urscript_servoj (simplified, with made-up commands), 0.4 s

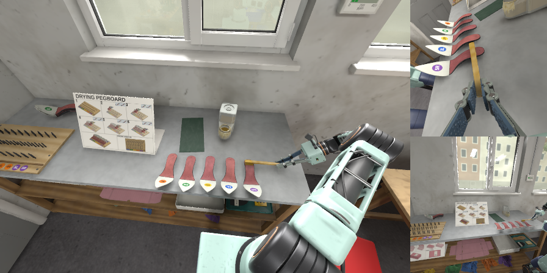R joints 42 81 6 53 27 90 45, 482 -185 37, -13 80 -59, 98 0 -21, 13. Torso joints 404. Base. Head 6 49. Camera -2 143 757, 66 7 -75, 10 -99 0
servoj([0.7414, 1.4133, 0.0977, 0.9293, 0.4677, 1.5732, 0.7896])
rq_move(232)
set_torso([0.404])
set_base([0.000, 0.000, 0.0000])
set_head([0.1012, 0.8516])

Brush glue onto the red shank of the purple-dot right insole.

servoj([0.7532, 1.4408, 0.0926, 0.8659, 0.4631, 1.6142, 0.7943])
rq_move(239)
set_head([0.0982, 0.8502])
